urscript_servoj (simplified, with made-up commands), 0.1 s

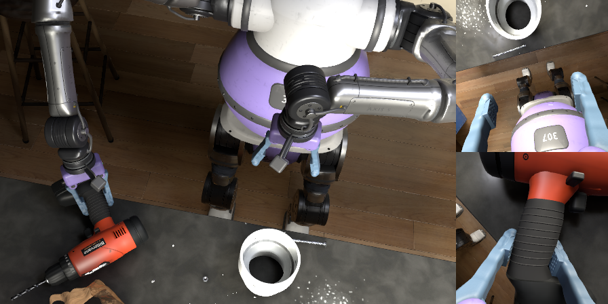R joints -44 129 6 102 -44 26 -33, 490 -412 36, 26 24 -94, 58 -81 -4, 40. L joints 113 10 -90 85 113 -96 76, 445 -8 280, -1 -1 -100, 0 -100 1, 100. Torso joints 284. Camera 987 -73 1104, -55 -5 -83, -18 98 6
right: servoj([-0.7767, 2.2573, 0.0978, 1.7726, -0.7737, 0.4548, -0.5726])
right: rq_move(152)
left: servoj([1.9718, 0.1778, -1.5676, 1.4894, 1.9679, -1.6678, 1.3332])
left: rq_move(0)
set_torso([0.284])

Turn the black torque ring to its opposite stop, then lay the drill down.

right: servoj([-0.6396, 2.2623, 0.0517, 1.8161, -0.7755, 0.5071, -0.5545])
right: rq_move(253)
left: servoj([1.9878, 0.1517, -1.5445, 1.4496, 1.9863, -1.6842, 1.3370])
